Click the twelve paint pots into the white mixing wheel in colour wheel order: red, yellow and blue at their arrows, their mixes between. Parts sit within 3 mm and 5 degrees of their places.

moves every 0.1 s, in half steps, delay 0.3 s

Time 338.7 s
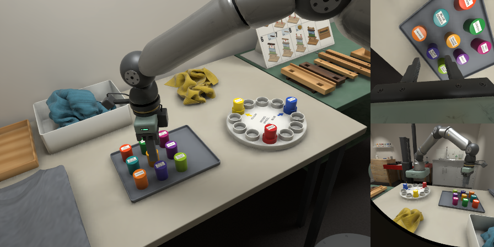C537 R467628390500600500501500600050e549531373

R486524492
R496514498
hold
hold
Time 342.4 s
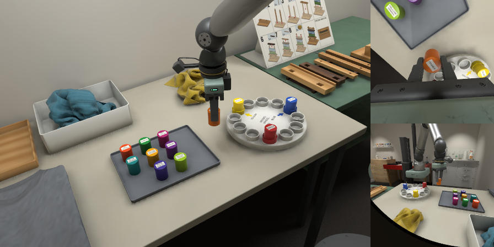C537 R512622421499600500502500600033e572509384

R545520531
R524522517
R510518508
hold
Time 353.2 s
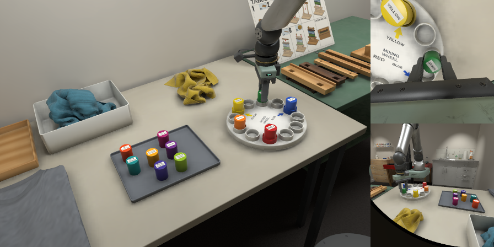C537 R554640467500600501502499600033e582515414

R500494500
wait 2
R500494500500500500517
hold
R500498500
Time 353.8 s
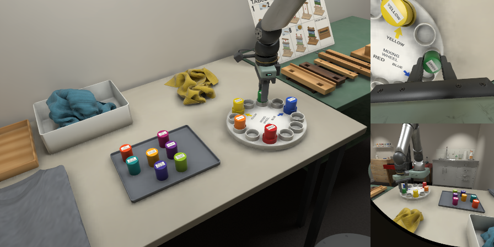C537 R554640467500600501502499600033e583515413

hold
R500492500
R500472500
R488454490
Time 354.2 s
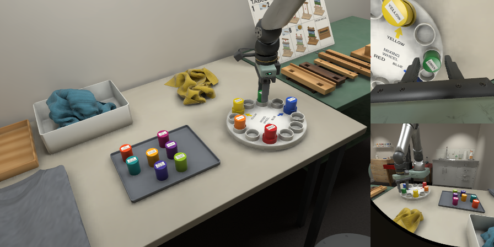C537 R554640467500600501502499600050e583514413

R467446475
R443454459
R425474446
R414492438
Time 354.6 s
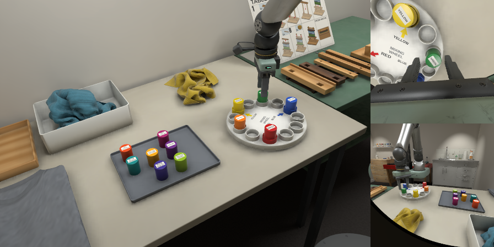C537 R552633466500600501502499600050e584511410

R410498436
R410500434
R410502436
R410500436
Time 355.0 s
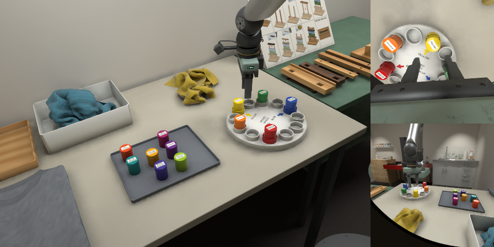C537 R535627454500600501502499600050e580509402

R410500436
R410500436
R410502436
R410502436
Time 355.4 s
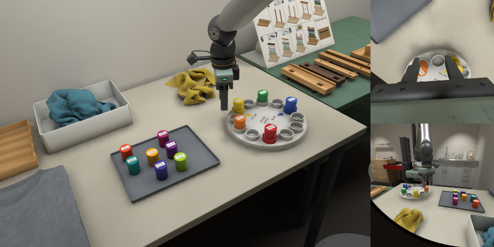C537 R515627440500600500502500600050e572513395

R410502434500500500500
R414504436
R420510440
R433520452
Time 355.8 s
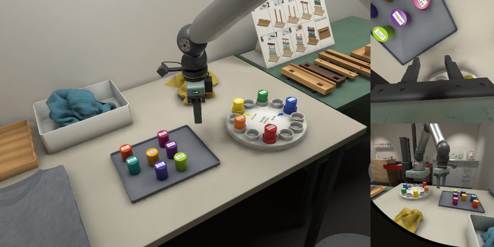C537 R496628426500600500502500600050e562519388

R451532465
R471532479
R488524492
R496514498
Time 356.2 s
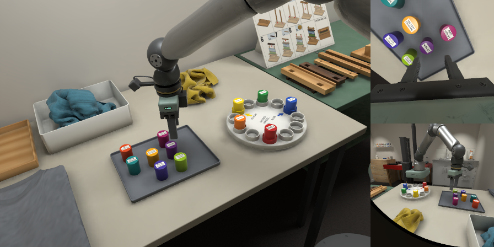C537 R479631414501600500502500600050e553528383

hold
hold
hold
R500500502
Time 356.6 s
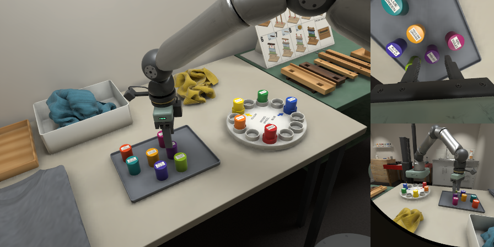C537 R477635412500600500502500600050e550533382

hold
R500502500
R500516500
R502530500
R502538502
R500536500
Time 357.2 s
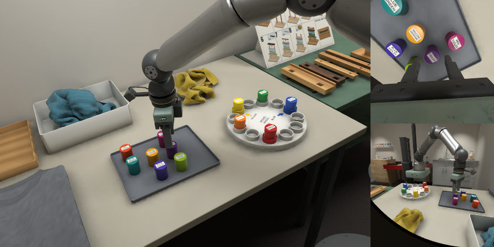C537 R477636412500600500502500600050e550533382

R498528500
R500514500
R500506500
R500502500
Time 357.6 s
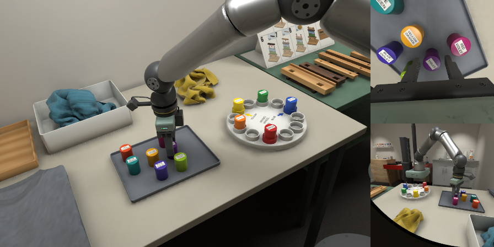C537 R477644412500600500502500600050e547536383

hold
R500500500500500500460
R500500500500500500460
R500500500500500500464
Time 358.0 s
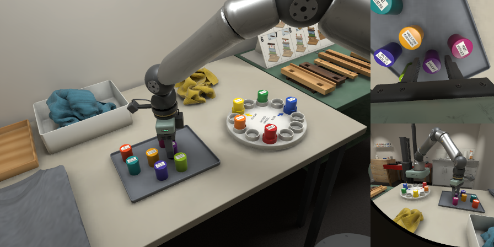C537 R477645412500600500502500600050e547537383

hold
R500498500
R500482500
R500460500
R504436500
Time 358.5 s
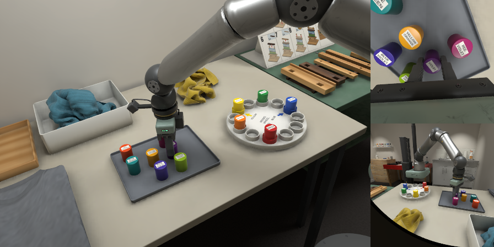C537 R477645412500600500502500600033e547537383

R510420502
R538420507
R566432512
R588456516
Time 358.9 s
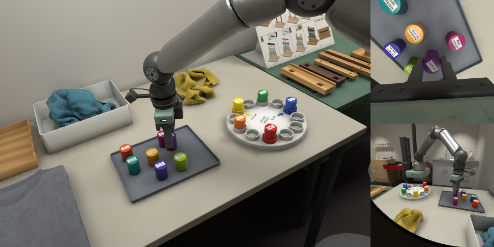C537 R477635412500600500502500600033e549533383

R600480517
R605494519
R605498519
R605500519
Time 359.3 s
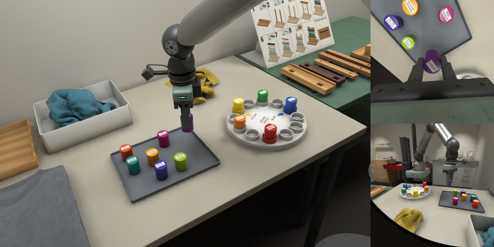C537 R493622415500600501502499600033e561518382

R605500519
R607500519
R607500519
R605500519
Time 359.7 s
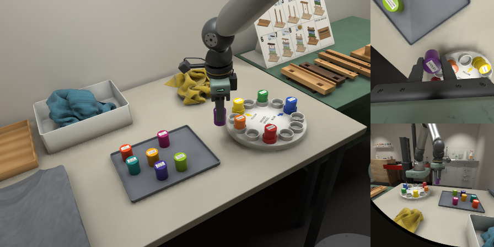C537 R516622419500600501502499600033e574507383

R605500519
R605500519
R605500519
R598502517
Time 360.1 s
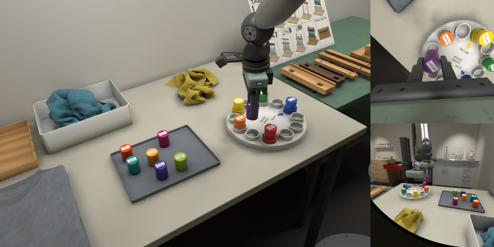C537 R539622423500600501502499600033e587500383

R590508516
R572516512
R552520509
R528520505
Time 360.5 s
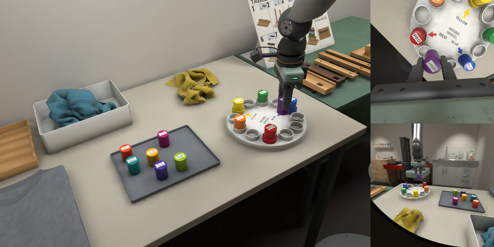C537 R562623427500600501502499600033e599495384

R512516504
R502510500
hold
R500500500
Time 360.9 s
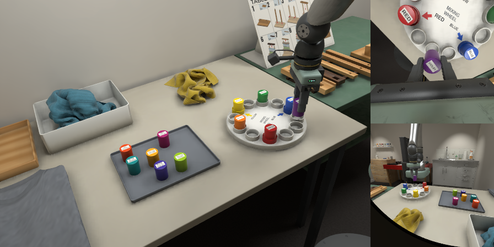C537 R571627429500600501502499600033e602494386

hold
R500504500
R500524500
R502544500
R500546500
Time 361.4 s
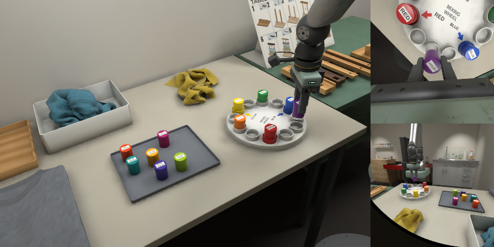C537 R572628429500600501502499600033e602495386

R500538500
R500534500
R500532500
R500528500
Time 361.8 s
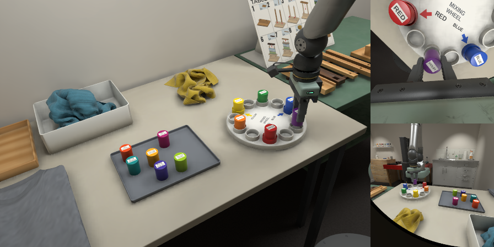C537 R572636429500600501502499600033e596498391

R500526500
R500526500
R500524500
R500512500
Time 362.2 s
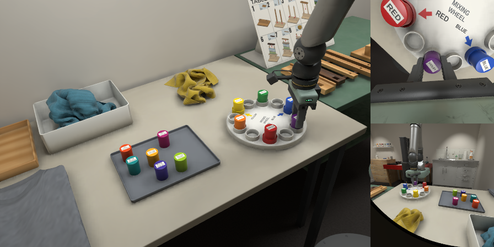C537 R572641429500600501502499600033e592500395

R500498500
R500494500
hold
hold
R500494500498500500517
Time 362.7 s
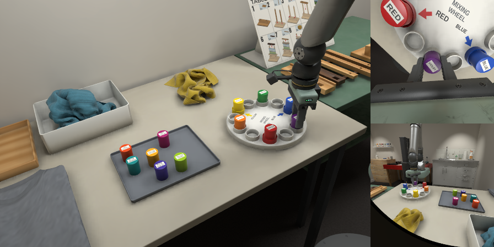C537 R572641429500600501502499600033e592500395

hold
hold
hold
R500492500
R502474500
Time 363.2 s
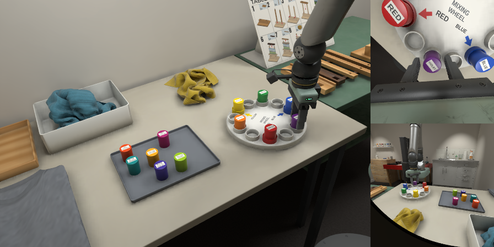C537 R572640429500600500502500600050e593500395

R488456498
R462446495500502502500
R432454490500506502500
R410472486500508504500
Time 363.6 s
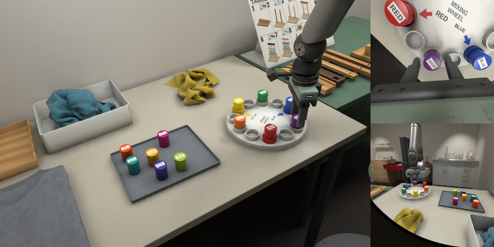C537 R572637429500600500502500600050e595499393

R396490485500510504500
R392496485500510504500
R392500485500510504500
R392500485500510504500
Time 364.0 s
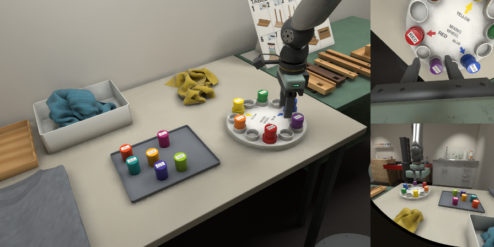C537 R558628427498600500506500600050e595497386

R392500485500510506500e442528486
R392500485502510506500e442530484
R392502485502510504500
R394502487500510504500
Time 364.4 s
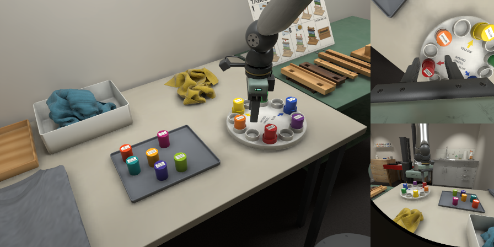C537 R534627424496600500514500599050e584502385

R394500487500510506500
R392498485502510506500
R392500485502510506500
R392500485500512506500
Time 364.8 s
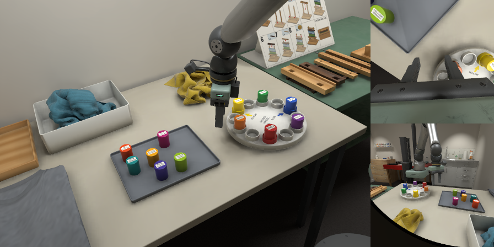C537 R510627420493600501521500598050e571509382

R392500485500510506500
R392500485502510504500
R394500485502510504500
R392500485502510506500
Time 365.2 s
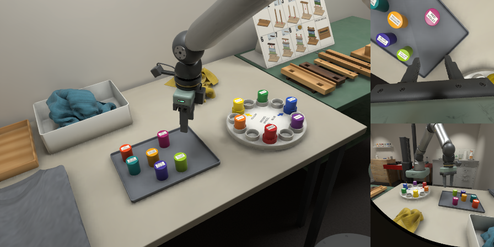C537 R487627417490599503530500596050e559519379

R396504489502510506500
R402510489502510506500
R418520488502508504500
R440528492500506504500
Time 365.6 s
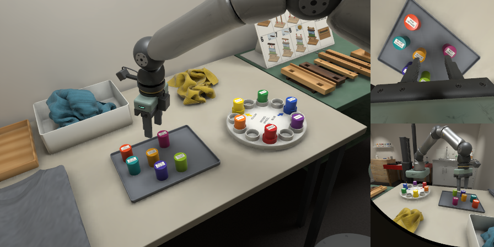C537 R463627414487599505537500593050e547535378

R462530497500504504500
R482524500
R494514498
hold
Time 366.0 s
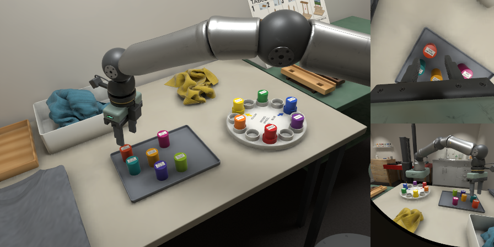C537 R445631411486599507543500590050e538556380

hold
R500500500
hold
R500508500
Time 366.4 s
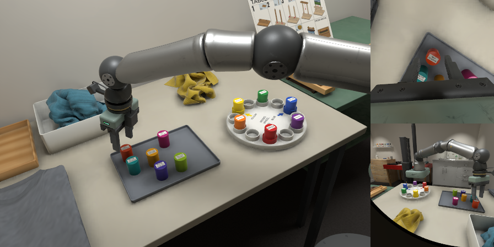C537 R443635411485599507544500590050e537561381

R500524502
R500538502502502500500
R500544502
R500536500
R500522502
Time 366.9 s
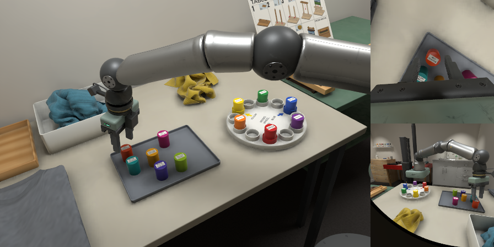C537 R443637411484599507543501590050e537562381

R500510500
hold
R500500500
R500500500500500500460
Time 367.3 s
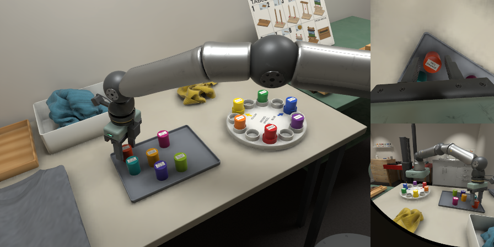C537 R443645412485598508544500590050e536565381

R500500500500500500460
R500500500500500500460
R500500500500500500490
R500496500500500500490
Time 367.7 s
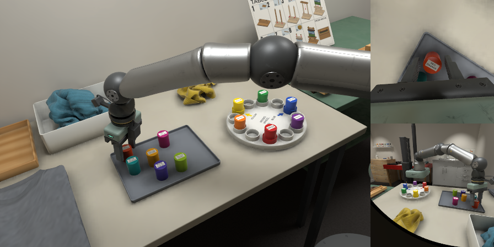C537 R443645412484598508544500590049e536566381

R500482500500500500490
R502462500
R504436500
R510420502
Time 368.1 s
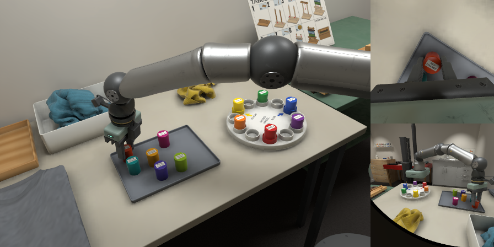C537 R443645412485598508544500590033e536566381

R536420505
R566432508
R588456512500500500500
R598480513
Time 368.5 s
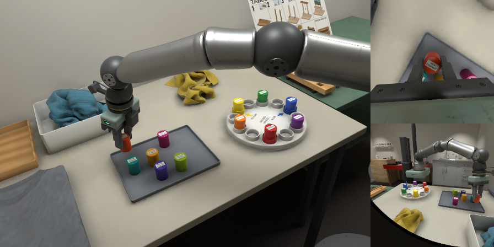C537 R444632412484598508544500590033e538557380

R604496513
R608500511e556424487
R608502511
R606500513
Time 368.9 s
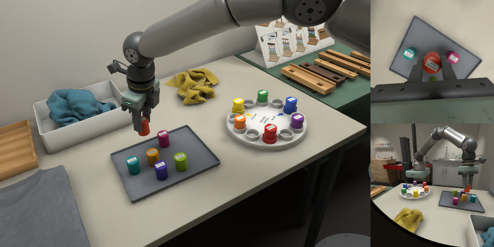C537 R461622414483598508544500590033e549532376

R604500513
R604502513
R604502513
R606500513
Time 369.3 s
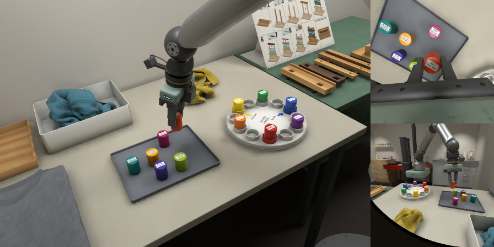C537 R485622417484598508544500590033e562516375

R606500511
R604500511
R598504511
R590508512
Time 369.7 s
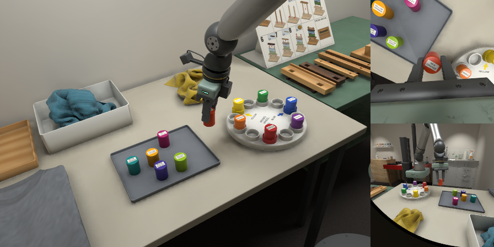C537 R508622419484598508544500590033e575506376

R570516508
R552522505
R528522503
R512516504500502500500
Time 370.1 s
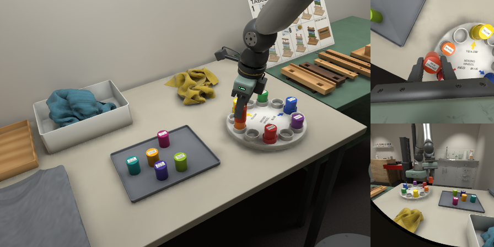C537 R530623422484598508544500590033e587499379

hold
R500502500
hold
hold
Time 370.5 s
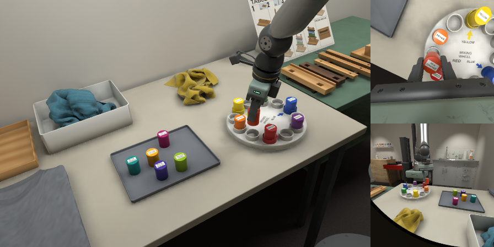C537 R537627423484598508544500590033e588499381

R500500500
R500504500
R500524502
R500544502
R500546502
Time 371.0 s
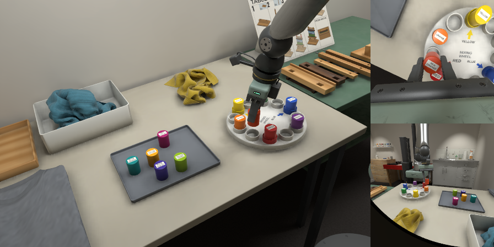C537 R537628423484598508545500589033e588499381

R500538500
R500534500
R500532500
R500528500
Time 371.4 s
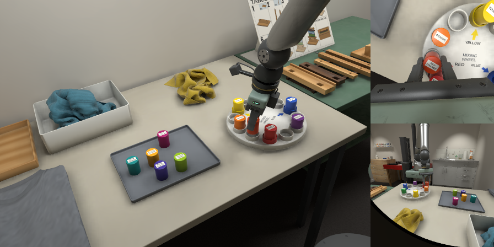C537 R537636423484598508545500589033e583502385

R500526500
R500528500
R500526500
R500512500
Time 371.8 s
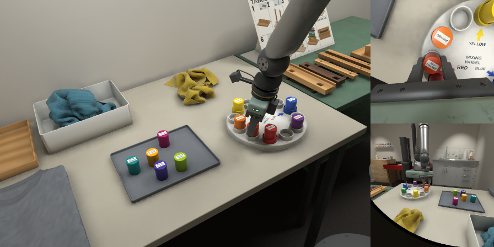C537 R537641423484598508545500589033e580505388

R500500500
R500496500
hold
hold
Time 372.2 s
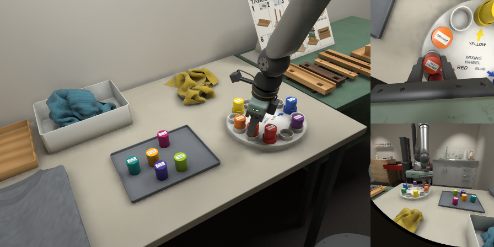C537 R537641423484598509545500589033e580504388

R500496500500500498517
hold
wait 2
R502490500
R502474500
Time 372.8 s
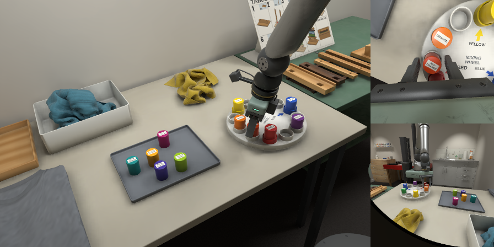C537 R537640423484598509545500589050e580504388

R488458496500502500500
R466446491498506500500
R442452486498514498500
R420472482498524494500
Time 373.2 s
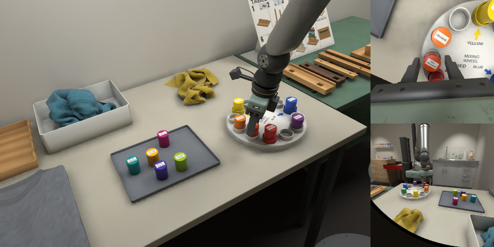C537 R537637423484598508545499589050e582503386

R405490476496528494500
R399498475496530494500
R401500477496530494500
R401502475496530496500
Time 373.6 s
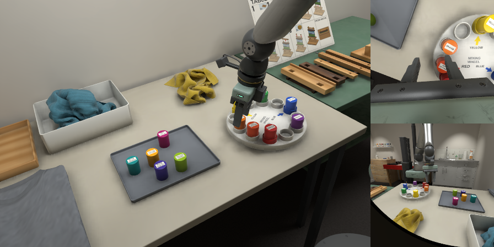C537 R525628420487599508554500584050e579503377

R401500477496530498500
R401500477496528496500
R401502475494528496500
R401502475494530498500
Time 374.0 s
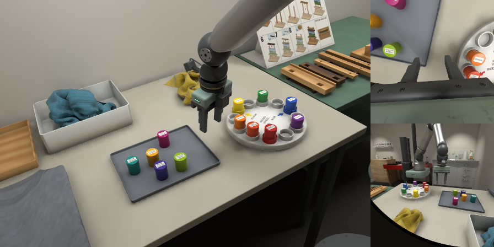C537 R503628415493600507572500570050e565513370

R403506476496528498500
R409512476496526498500
R425520480494524500500
R446528485496520500500
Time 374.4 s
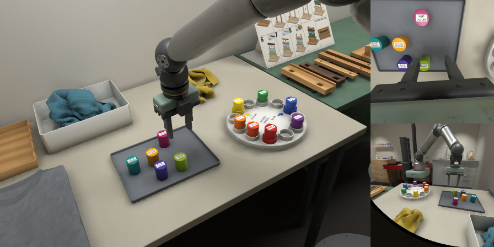C537 R482628409498600504586500552050e552527367

R466528493498512500500
R484522496498508500500
R496514500
hold
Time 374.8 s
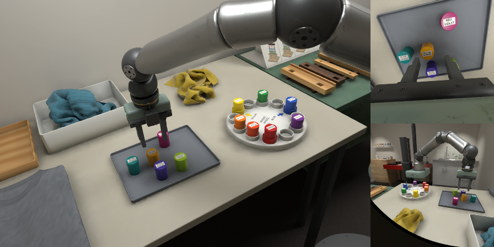C537 R465632405500600501594499535050e543542369

hold
hold
R500516500
R500532502
